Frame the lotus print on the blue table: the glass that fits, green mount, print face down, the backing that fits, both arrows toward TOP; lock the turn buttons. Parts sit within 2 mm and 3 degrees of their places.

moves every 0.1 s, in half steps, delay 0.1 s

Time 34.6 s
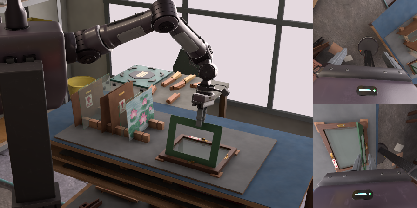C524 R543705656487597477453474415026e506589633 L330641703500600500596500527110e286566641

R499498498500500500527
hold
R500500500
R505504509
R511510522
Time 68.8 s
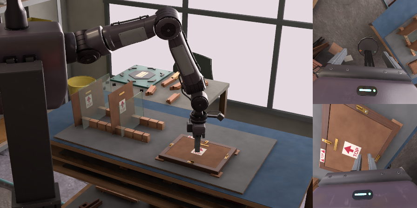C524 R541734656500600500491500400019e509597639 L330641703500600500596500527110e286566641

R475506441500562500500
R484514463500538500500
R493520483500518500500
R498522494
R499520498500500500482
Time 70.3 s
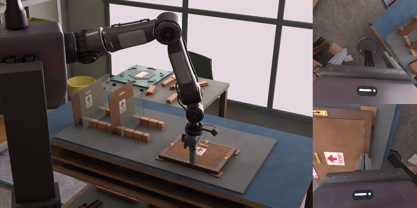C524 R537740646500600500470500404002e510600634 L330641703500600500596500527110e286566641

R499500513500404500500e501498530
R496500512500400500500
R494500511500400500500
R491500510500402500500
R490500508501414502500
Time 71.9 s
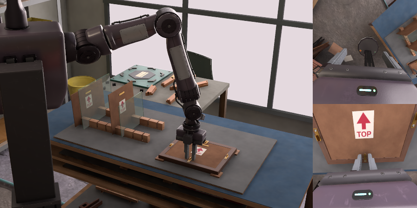C524 R535740652500600500590500456019e509598648 L330641703500600500596500527110e286566641

R498480501
R493464509
R473466536502502499500
R454476563500504500500e494482490
R441488581500504500500e499496496
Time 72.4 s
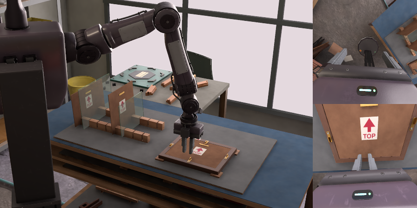C524 R531734657500600500589500455019e508593646 L330641703500600500596500527110e286566641

R441496585500504500500e503510507
R445504579e507520512
R453508567501502502500
R468516540
R483522517500502500500
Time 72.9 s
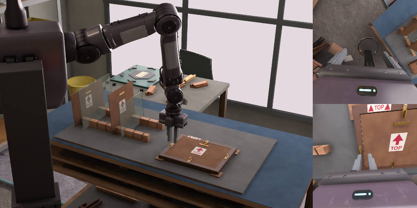C524 R517735678499600500588500453019e508596647 L330641703500600500596500527110e286565641

R493524505
R498522501502500499482
hold
R500502496
hold
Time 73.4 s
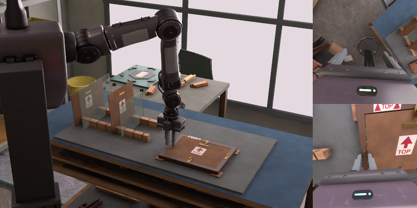C524 R516740680500600500588500452019e509601650 L330641703500600500596500527110e286565641

hold
R497498499
R499498498500498500500
R501498497500482500500
R505498496500462500500
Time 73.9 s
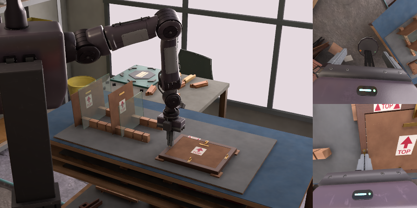C524 R516740680500600500589500454002e509601650 L330641703500600500596500527110e286565641

R509498496500436500500
R511498496500416500500
R514498499500406500500
R513498501500400500500
R512498504500398500500
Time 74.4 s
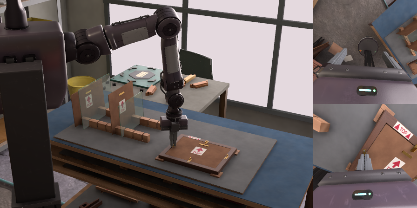C524 R519740679500600500597500523002e509600653 L330641703500600500596500527110e286565641

R511498506500402500500e499504509
R507498508500414500500e500506506
R505498507500430500500
R501498504502450499500
R501498502502470499517
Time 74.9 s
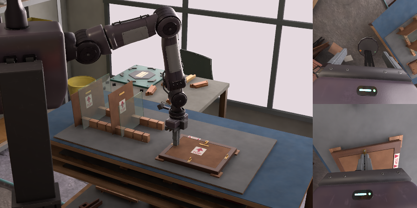C524 R522740681500600500553501585002e508600656 L330641703500600500596500527110e286565641

R498498501500486500500
R497498499
hold
hold
hold
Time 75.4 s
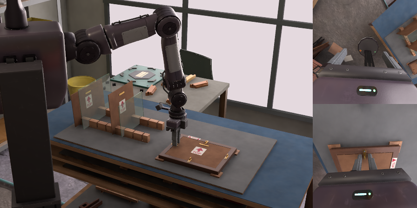C524 R522740682500600500545500590019e508600656 L330641703500600500596500527110e286565641

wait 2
R502480495500502500500
R510464492500508500500
R538468481500534500500
R568478465500564500500
R588486457502580499500
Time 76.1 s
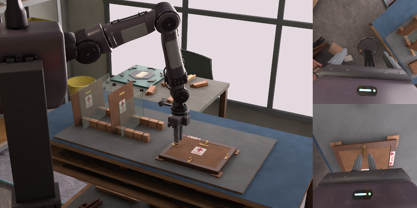C524 R526735680500600500555500584019e507596655 L330641703500600500596500527110e286565641

R596490454502586499500
R596496454500588500500e510526481
R595498452500588500500
R593500453500588500500
R593502453499586498500
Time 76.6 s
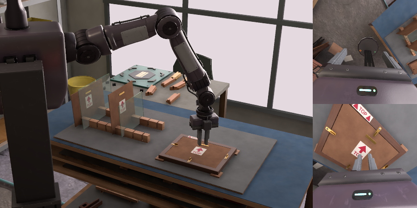C524 R552734668499600500598501518019e509601650 L330641703500600500596500527110e286566641

R585506459499578498500
R572506464499566498500
R546512476501544497500
R526516490501522497500
R526512501501506491500e496542538
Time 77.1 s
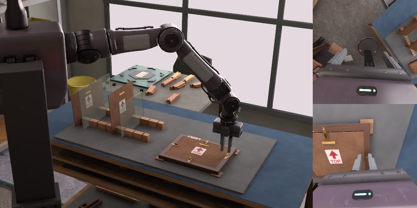C524 R572736659500600500589500455019e511614652 L330641703500600500596500527110e286566641

R514512503500500494500e490554551
R483518489500502504482e487556533
R477514490500502506500e494534513
R488502492e501510504
hold
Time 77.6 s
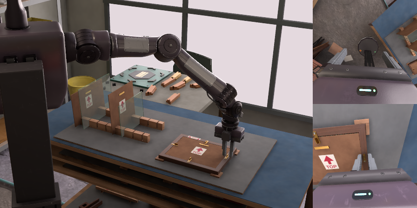C524 R574740658500600499588500452019e509626659 L330641703500600500596500527110e286566641

hold
hold
hold
hold
R497496499500494500500
